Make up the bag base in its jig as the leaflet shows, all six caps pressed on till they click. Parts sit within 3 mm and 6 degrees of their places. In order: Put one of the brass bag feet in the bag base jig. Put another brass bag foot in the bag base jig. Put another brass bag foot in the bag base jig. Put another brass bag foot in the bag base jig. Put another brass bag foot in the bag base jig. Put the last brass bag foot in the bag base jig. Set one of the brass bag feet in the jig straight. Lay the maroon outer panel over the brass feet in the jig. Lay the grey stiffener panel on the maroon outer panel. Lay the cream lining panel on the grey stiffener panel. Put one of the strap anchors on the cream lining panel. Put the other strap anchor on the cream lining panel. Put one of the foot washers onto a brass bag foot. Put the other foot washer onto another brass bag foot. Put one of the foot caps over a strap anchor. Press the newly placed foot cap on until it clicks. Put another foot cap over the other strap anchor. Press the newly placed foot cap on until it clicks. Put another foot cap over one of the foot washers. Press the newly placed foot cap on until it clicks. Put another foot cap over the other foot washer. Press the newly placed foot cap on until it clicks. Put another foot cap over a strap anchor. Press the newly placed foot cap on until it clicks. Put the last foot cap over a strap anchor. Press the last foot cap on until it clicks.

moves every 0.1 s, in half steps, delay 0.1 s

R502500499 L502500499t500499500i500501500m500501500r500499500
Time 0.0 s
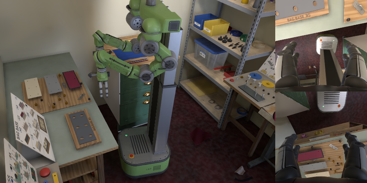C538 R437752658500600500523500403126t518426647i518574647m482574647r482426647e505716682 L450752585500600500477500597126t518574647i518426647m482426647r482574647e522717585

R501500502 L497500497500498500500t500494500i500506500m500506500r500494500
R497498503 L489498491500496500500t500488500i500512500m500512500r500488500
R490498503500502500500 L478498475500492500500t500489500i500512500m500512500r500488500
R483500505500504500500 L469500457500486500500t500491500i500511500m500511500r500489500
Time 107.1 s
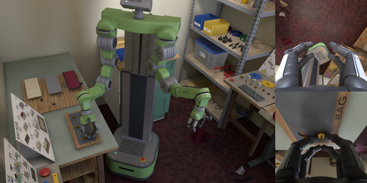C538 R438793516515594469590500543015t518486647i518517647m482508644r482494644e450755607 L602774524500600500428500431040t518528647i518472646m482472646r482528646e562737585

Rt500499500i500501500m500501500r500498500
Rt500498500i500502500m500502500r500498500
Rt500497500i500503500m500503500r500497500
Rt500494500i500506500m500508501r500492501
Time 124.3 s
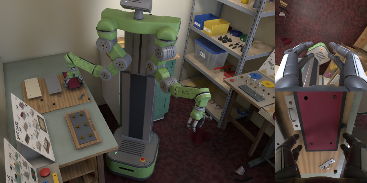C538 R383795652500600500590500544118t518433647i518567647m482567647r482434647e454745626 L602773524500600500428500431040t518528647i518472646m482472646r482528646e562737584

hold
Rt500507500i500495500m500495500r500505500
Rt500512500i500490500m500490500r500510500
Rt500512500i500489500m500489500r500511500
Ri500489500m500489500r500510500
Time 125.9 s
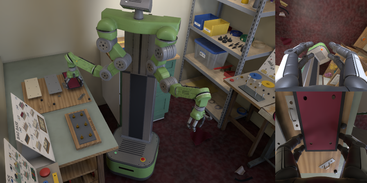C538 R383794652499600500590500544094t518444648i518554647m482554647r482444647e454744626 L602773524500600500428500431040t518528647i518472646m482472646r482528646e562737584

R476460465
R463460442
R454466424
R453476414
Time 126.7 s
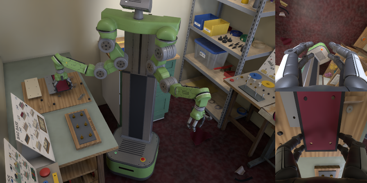C538 R367784623500600501590500544094t518444648i518554647m482554647r482444647e442741626 L602773524500600500428500431040t518528647i518472646m482472646r482528646e562737584

R490498399
R503500399
R515498400
R529498403
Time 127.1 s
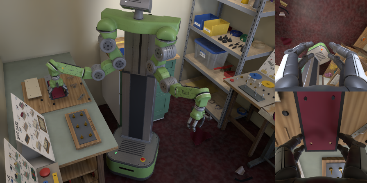C538 R366784601500600501590500544094t518444648i518554647m482554647r482444647e437741621 L602773524500600500428500431040t518528647i518472646m482472646r482528646e562737584

R537498404
R547498408
R554498412
R560500417
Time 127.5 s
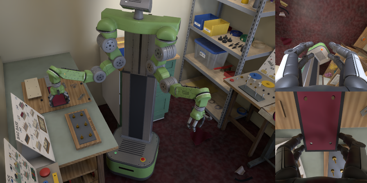C538 R374783581499600501590500544094t518444648i518554647m482554647r482444647e438743617 L602773524500600500428500431040t518528647i518472646m482472646r482528646e562737584

R565500419e517502487
R568498423e518496489
R571498426e515498487
R573498427e512504484
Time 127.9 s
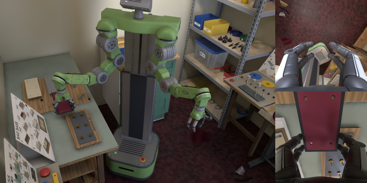C538 R388784563499600501590500544094t518444648i518554647m482554647r482444647e442743614 L602773524500600500428500431040t518528647i518472646m482472646r482528646e562737585

R574498429e512504482
R576500431e511502480
R577502433e511498478
R579502434e512498476
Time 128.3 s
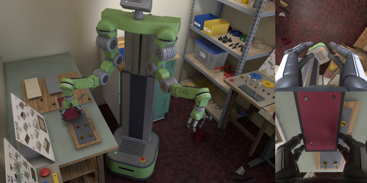C538 R403784548499600501590501544094t518444648i518554647m482554647r482444647e444743610 L602774524500600500428500431040t518528647i518472646m482472646r482528646e562737585

R578502438e511500474
R568504447
R555506458
R537506471
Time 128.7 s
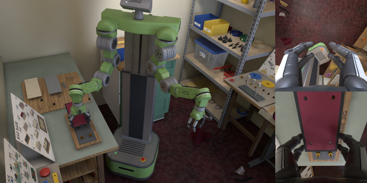C538 R419785535499600501590501544094t518444648i518554647m482554647r482444647e446743604 L602774524500600500428500431040t518528647i518472646m482472646r482528646e562737585

R522506483
hold
R502500499498500501500
hold
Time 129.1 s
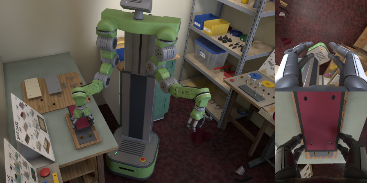C538 R423786531499600500590501544094t518444648i518554647m482554647r482444647e447744601 L602774524500600500428500431040t518528647i518472646m482472646r482528646e562737585

hold
R503498495
R507500488
R513502473502500501500
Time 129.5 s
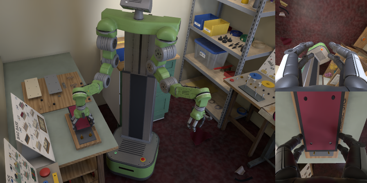C538 R424786530499600500590501544094t518444648i518554647m482554647r482444647e447745601 L602774524500600500428500431040t518528647i518472646m482472646r482528646e562737585

R520504461
R522504454502500501500
R523504456502500501500
R518500468502500501500
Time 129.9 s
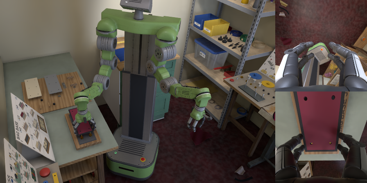C538 R428787522498600502590501544094t518444648i518554647m482554647r482444647e447744594 L602774524500600500428500431040t518528647i518472646m482472646r482528646e562737585

R509500481
R504506493
R500512500
R499516502
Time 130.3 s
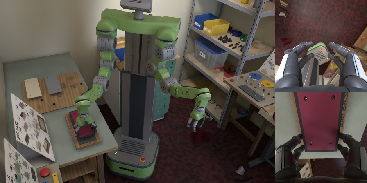C538 R430789518498600503590501543094t518444648i518554647m482554647r482444647e447743589 L602774524500600500428500431040t518528647i518472646m482472646r482528646e562737585

R499520502
R501520502
R501518502
R499512502
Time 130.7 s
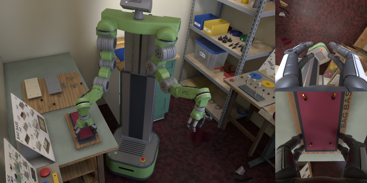C538 R430793518498600503590501544094t518444648i518554647m482554647r482444647e447745590 L602774524500600500428500431040t518528647i518472646m482472646r482528646e562737585

R499508502
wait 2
Rt500514501i500474500m500474500r500529500
Rt500505501i500491501m500491501r500510501
Rt500499500i500501500m500501500r500499500
Rt500499500i500501500m500501500r500499500
Rt500499500i500502500m500502500r500499500
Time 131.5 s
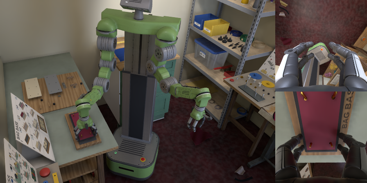C538 R430794518498600503590501544097t518442648i518555647m482555647r482442647e447746590 L602774524500600500428500431040t518528647i518472646m482472646r482528646e562737585

Rt500498500i500502500m500502500r500498500
Rt500494500i500506500m500506500r500495500
Rt500494499i500507500m500507500r500493500
Rr500496500
hold
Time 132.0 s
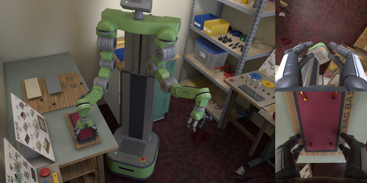C538 R430795518498600503590501544110t518436647i518562647m482562647r482436647e447746590 L602774524500600500428500431040t518528647i518472646m482472646r482528646e562737585

hold
R499500502m500501500
R499498502i500501499
R501490502
R499478504
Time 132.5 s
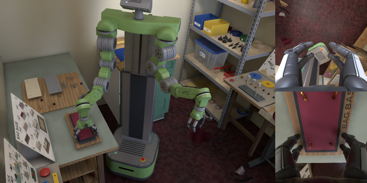C538 R430794518498600503590501543113t518435647i518564647m482564647r482436647e447746590 L602774524500600500428500431040t518528647i518472646m482472646r482528646e562737585

R489468512t500501500
R475462524t500498500i500503500m500503500r500497500
R456464542
R436472560
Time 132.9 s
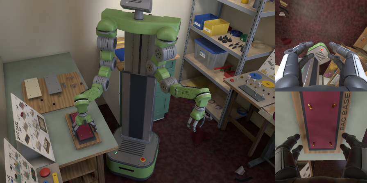C538 R426788521498600502590501544116t518434647i518566646m482566647r482434647e447744591 L602774524500600500428500431040t518528647i518472646m482472646r482528646e562737585

R426480571
R422486576
R422492578
R422496578500500500500
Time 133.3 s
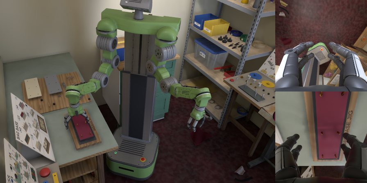C538 R411784536498600502590501543118t518433646i518567646m482567647r482433647e444743600 L602774524500600500428500431040t518528647i518472646m482472646r482528646e562737585

R425498579
R428498583
R428500585
R429500587
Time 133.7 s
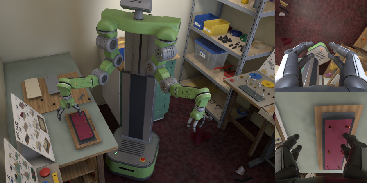C538 R396783552499600501590501544118t518433646i518567646m482567647r482433647e443742609 L602774524500600500428500431040t518528647i518472646m482472646r482528646e562737585

R431500586
R433502587500500500500
R436500589
R436500591
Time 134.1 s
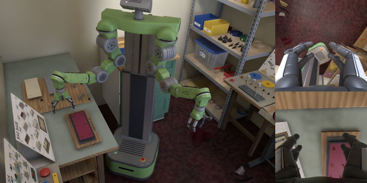C538 R381783570499600501590500544118t518433646i518567646m482567647r482433647e441741614 L602774524500600500428500431040t518528647i518472646m482472646r482528646e562737584

R439500592
R441500592
R443498593
R444498595500500500500
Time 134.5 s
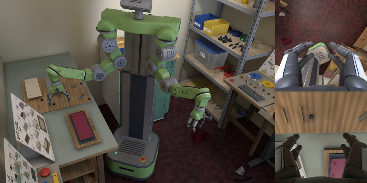C538 R369783589499600500590500544118t518433646i518567646m482567647r482433647e438740618 L602774524500600500428500431040t518528647i518472646m482472646r482528646e562737584

R446500594
R446500596
R449500598
R453498598
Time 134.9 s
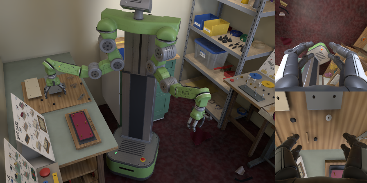C538 R357784610500600500590500544118t518433646i518567646m482567647r482433647e432738621 L602773524500600500428500431040t518528647i518472646m482472646r482528646e562737584

R455500598
R455500600
R457502599500500500500
R461502598
